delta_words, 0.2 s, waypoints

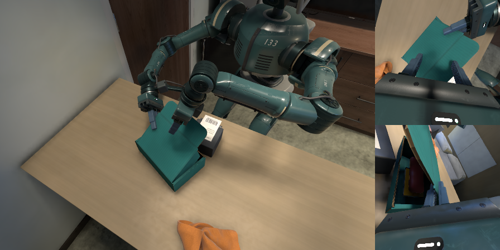R -130 603 430, 20 34 -92, -43 -81 -39, 7. L -41 506 383, -37 93 7, 30 5 95, 72. Base. Camera 734, -1 81 59, 100 1 0

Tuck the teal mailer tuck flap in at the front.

R down 1 tipright 1 close 7 L left 19 down 10 away 32 tipaway 2 ccw 2 tipright 5 B500500500
